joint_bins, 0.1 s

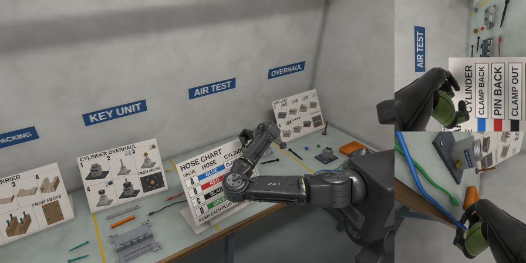R joints 33 48 -55 93 3 -75 39, 514 -402 22, -4 -60 -80, 100 -7 0, 0, tips 18 38 106, 18 60 108, 6 46 62, -10 44 56, -22 42 50. L joints 72 69 -57 124 47 -89 13, 482 363 317, 18 59 -79, -94 34 4, 12, tips 17 -28 106, 17 -66 107, 6 -44 74, -10 -40 66, -21 -39 60. Torso joints 471. Base. Camera -473 761 1055, 84 -16 -52, -22 -97 -5

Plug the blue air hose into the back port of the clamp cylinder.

128 128 128 128 128 129 127 0 128 128 128 128 128 128 128 128 128 128 128 128 128 128 128 126 123 127 130 124 126 134 33 128 128 128 128 128 128 128 128 128 128 128 128 128 128 128 128 128 128 128
